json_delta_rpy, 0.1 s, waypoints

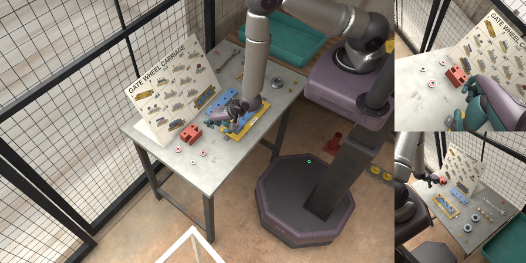R 372 324 882, -1 0 -100, 95 30 -1, 24, tips 16 20 107, 16 74 107, 7 43 73, -9 40 65, -21 39 58. Base. Camera -74 897 1883, 41 -42 -81, -76 -65 -6

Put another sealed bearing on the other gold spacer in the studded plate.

{"arm": {"position": {"x": 12.3, "y": 75.7, "z": -25.8}, "rotation": {"roll": -0.1, "pitch": 0.1, "yaw": 2.0}, "grip": 0.24, "thumb": {"thumb_x": 0.1, "thumb_y": -0.6, "thumb_z": -0.6}, "index": {"index_x": 0.2, "index_y": -0.5, "index_z": -0.2}, "middle": {"middle_x": 0.0, "middle_y": 0.1, "middle_z": 0.5}, "ring": {"ring_x": 0.0, "ring_y": 0.0, "ring_z": 1.0}, "little": {"little_x": 0.1, "little_y": 0.0, "little_z": 1.2}}, "base": {"forward": -0.4, "left": 0.7, "turn_left": 0.0}}
